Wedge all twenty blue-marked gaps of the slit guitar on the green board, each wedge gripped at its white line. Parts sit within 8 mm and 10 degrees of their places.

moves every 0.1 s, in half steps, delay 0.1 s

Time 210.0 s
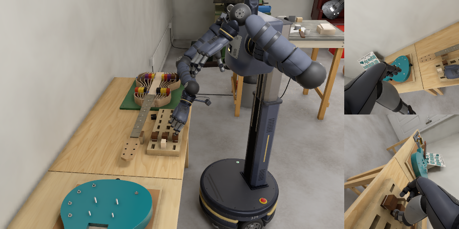C532 R496699537458590505488500401021t515521624i515571625m506544574r490540566l479539559e510653639 L527604496500600500597500522096t515512623i521394624m504394625r487393622l472396602e610600471

R498536502
R500530500
R502518500
hold
hold
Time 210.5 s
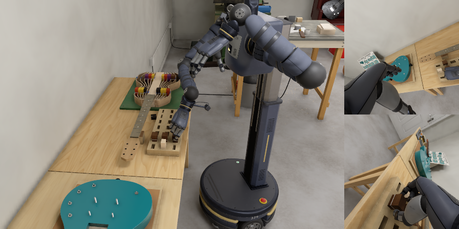C532 R496706537459591506487501401021t515521624i515571625m506544574r490540566l479539559e512655638 L527604496500600500597500522096t515512623i521394624m504394625r487393622l472396602e610600471

Rt501503500i500497500
Rt500511500i500490500
Rt500504500i500497500m500500499
Rt501508499i501492498m500500497r500500498l500500498
Rt502513496i502486495r500500497
Ri502486496m500500497l501500497
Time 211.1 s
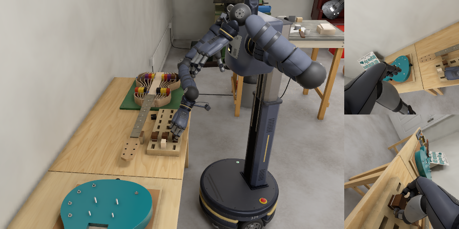C532 R496706537458591506487500401016t515525624i515569626m506544574r490540566l479539559e512655638 L527604496500600500597500522096t515512623i521394624m504394625r487393622l472396602e610600471

Rt501516496i502485496m500500497r500500497
R500502500m500500497r500500497l501501498
R500496500m500500497l500500498
R500468500m500500497r500500497l500500498
R498434502e470464501
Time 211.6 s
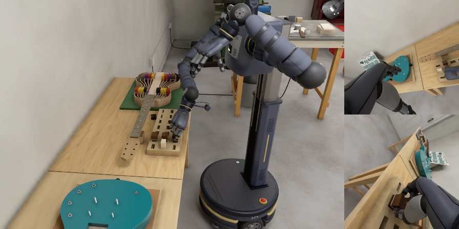C532 R496706537459591506487501401014t515526624i515568625m506544569r490540561l479540555e512655638 L527604496500600500597500522096t515512623i521394624m504394625r487393622l472396602e610600471

R499410506m500500497r500501497l500501498e456442503
R498404518e459444511
R498422551t502515496m500500497l500501498e464464542
R495448583m500501498r499501498
R491474604
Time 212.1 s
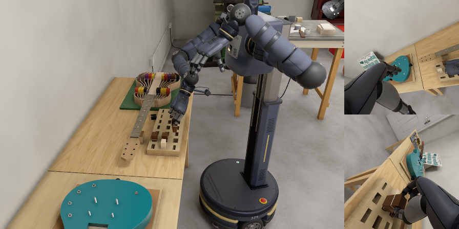C532 R496687540458591506487500401014t515526624i515568625m506544565r491541558l479540553e503644642 L527604496500600500597500522096t515512623i521394624m504394625r487393622l472396602e611600471

R492490610m500501499r499501499l500501499e494510605
R492500612
R492500610
R492500610
R492500610
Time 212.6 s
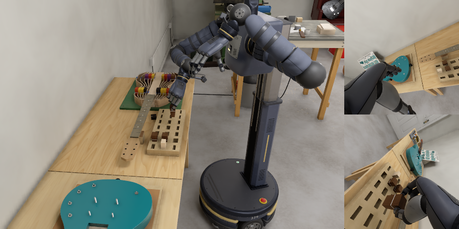C532 R494682568458591505487500401015t515526624i515568625m506545563r490542556l478542551e501645670 L527604496500600500597500522096t515512623i521394624m504394625r487393622l472396602e611600471

R492500612
R492500612500500500500
R494500609
R494498609e545454612
R492498610
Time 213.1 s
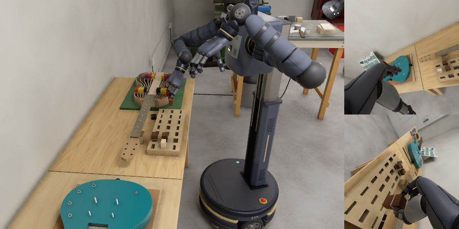C532 R491681600458591505487500401015t515526624i515568625m506545563r490542556l478542551e509640701 L527604496500600500597500522096t515512623i521394624m504394625r487393622l472396602e611600471

R492498610
R496500609
R498498609
R500498609
R504500608
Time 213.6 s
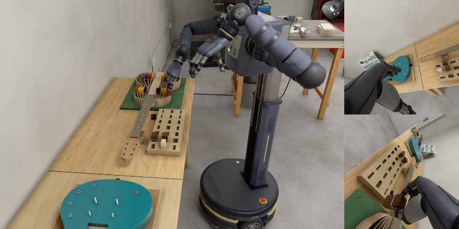C532 R490681629458591505487500401015t515526624i515568625m506545563r490542556l478542551e526625728 L527604496500600500597500522096t515512623i521394624m504394625r487393622l472396602e610600471

R508500608
R510500610
R514500609
R518502607
R519500600500498500500e580440513
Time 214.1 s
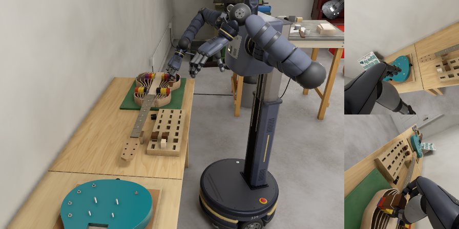C532 R492681658458591505487500401015t515526624i515568625m506545563r490542556l478542551e551605742 L527604496500600500597500522096t515512623i521394624m504394625r487393622l472396602e610600471

R517500597e575452508
R517500595e573464504
R521500596e574480500
R521500600e580496499
R524500602e578510495
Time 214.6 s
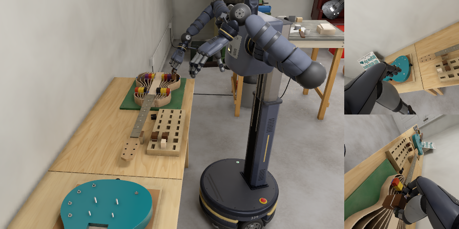C532 R497681685458591505487500401015t515526624i515568625m506545563r490542556l478542551e572593744 L527604496500600500597500522096t515512623i521394624m504394625r487393622l472396602e611600471

R522508592
R518520572
R509522547
R502512522
hold
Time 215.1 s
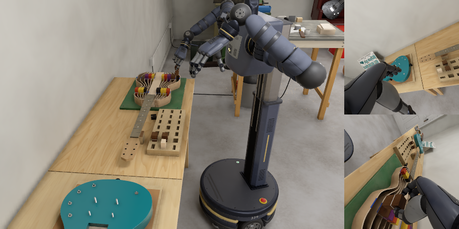C532 R502684706458590504488499401015t515526624i515568625m506545563r490542556l478542551e586597744 L527604496500600500597500522096t515512623i521394624m504394625r487393622l472396602e610600471

hold
hold
hold
R500522500502502502500t501518495i502483495r500501500
R500542500505502506500t501520494i503480494
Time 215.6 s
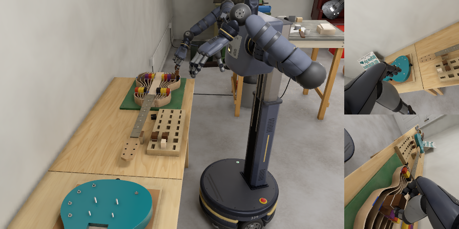C532 R502684707458591505488500401015t515526624i515568625m506545563r490542556l478542551e586597744 L527604496500600500597500522096t515512623i521394624m504394625r487393622l472396602e610600471

R498550500t501521494
R500550502
R500544504
R500536504
R501532506
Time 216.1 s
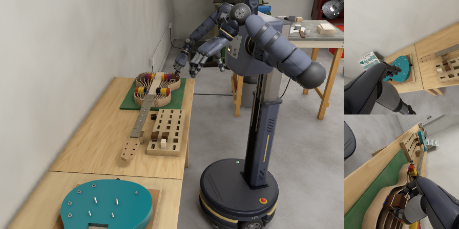C532 R501696707456589507487501401015t515527624i516568625m506545563r490543556l478542551e582602745 L527604496500600500597500522096t515512623i521394624m504394625r487393622l472396602e610600471

R501528508
R500518504
hold
hold
hold
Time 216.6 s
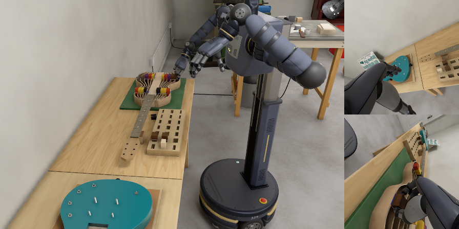C532 R502702708456589507487501401015t515526624i516568625m506545563r490543556l478542551e580605745 L527604496500600500597500522096t515512623i521394624m504394625r487393622l472396602e610600471

R500498500
R500494500
R500494500
R500494500
hold
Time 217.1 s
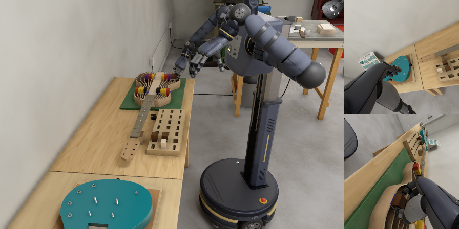C532 R502701708456590507487501401015t515527624i516568625m506545563r490543556l478542551e580604745 L527604496500600500597500522096t515512623i521394624m504394625r487393622l472396602e610600471

hold
R500498500t501510497i501489497
R500496500t499500500i500499500
R500470500t500498500i500501500
R500440496t499497500i500503500
R497426476t500497500i500503500
R495430452t500493500i500506500m500499504r500498502l500499501
R488456425m500498507r500499504l500499503
